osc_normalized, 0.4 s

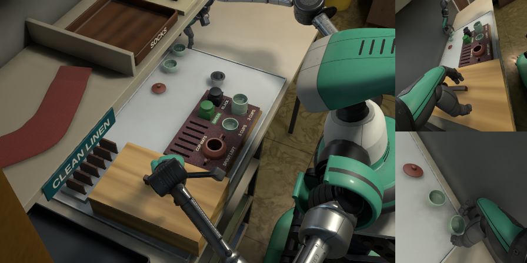R 732 -343 846, 1 -2 -100, 91 41 0, 61, tips 15 9 125, 24 86 126, 7 85 125, -10 40 66, -21 39 59. L 467 293 957, 0 0 -100, -43 90 0, 62, tips 15 -8 124, 24 -85 126, 6 -85 125, -10 -40 66, -21 -40 59. Base. Camera 202 840 1866, 24 -61 -76, -93 -36 0

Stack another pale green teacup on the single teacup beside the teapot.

[0.000, -0.004, -0.009, 0.000, 0.000, 0.000, -0.21, 0.001, 0.006, 0.000, 0.001, -0.012, 0.000, 0.000, -0.014, 0.000, 0.000, -0.006, 0.005, 0.003, 0.002, 0.009, 0.000, 0.000, 0.000, 0.000, 0.000, 0.000, -0.29, 0.000, 0.000, 0.000, 0.000, 0.000, 0.000, 0.000, 0.000, 0.000, 0.000, 0.000, 0.000, 0.000, 0.000, 0.000, 0.000, 0.000, 0.000]
